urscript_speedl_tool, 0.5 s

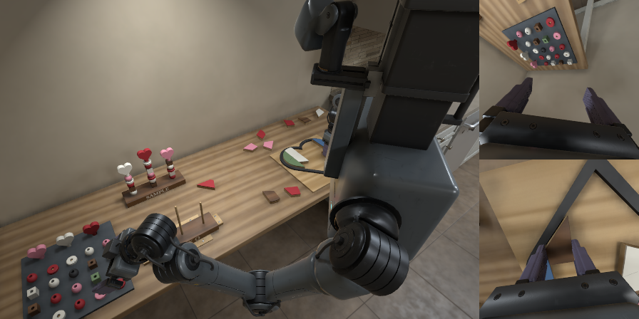R 443 860 1090, 0 100 0, -84 0 -54, 46. L -318 604 336, -70 71 9, -1 12 -99, 94. Base. Camera 903, -1 64 77, 100 1 0

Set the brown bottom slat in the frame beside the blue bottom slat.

speedl(in_tool([0.001, -0.002, 0.001, 0.00, 0.00, 0.00]), a=5) # right
rq_move(89) # right
speedl(in_tool([0.000, 0.000, 0.000, 0.00, 0.00, 0.00]), a=5) # left
rq_move(0) # left
set_base([0.000, 0.000, 0.000])
